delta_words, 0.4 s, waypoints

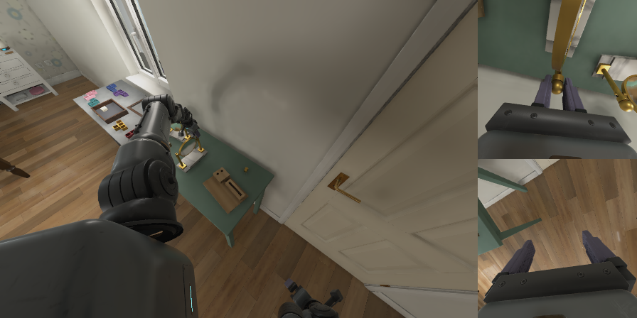R 217 759 -64, 2 98 19, 62 13 -77, 94. L -288 774 772, 15 97 21, -84 1 55, 25. Base. Head 74 54. Camera 961, 0 81 59, 100 0 0

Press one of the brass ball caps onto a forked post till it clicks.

R down 1 L left 4 down 4 near 6 tipaway 9 tipright 6 close 25 E500500
